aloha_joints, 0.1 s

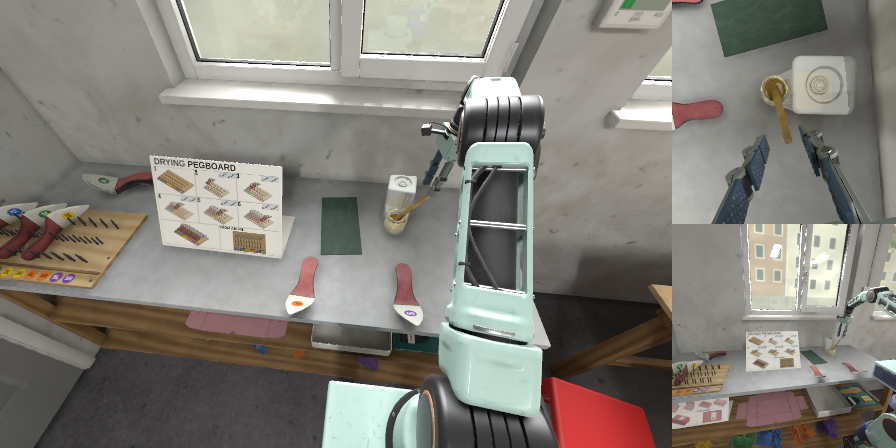R joints 5 58 -13 52 20 74 63, 677 -84 203, -1 15 -99, 99 14 1, 46. Torso joints 410. Base. Head 6 49. Camera -2 143 763, 66 7 -75, 10 -99 0
[0.088, 1.016, -0.235, 0.916, 0.357, 1.288, 1.105, 0.33, 0.410, 0.000, 0.000, 0.000, 0.101, 0.852]

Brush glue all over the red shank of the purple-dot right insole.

[0.099, 1.088, -0.234, 0.795, 0.345, 1.369, 1.111, 0.26, 0.410, 0.000, 0.000, 0.000, 0.098, 0.850]
